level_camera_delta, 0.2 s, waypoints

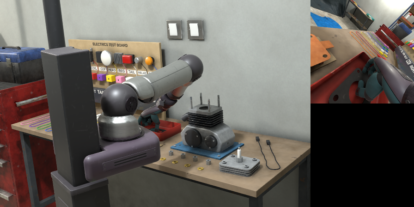R -81 646 1901, -12 99 4, -92 -12 36, 14, tips 17 26 106, 18 67 109, 6 45 63, -10 43 56, -22 41 51. Base. Camera 1451, -2 26 97, 100 7 0

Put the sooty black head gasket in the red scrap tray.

R500503500500500500503t500497501i500502499m500500500r500500500l500500500 B500500500
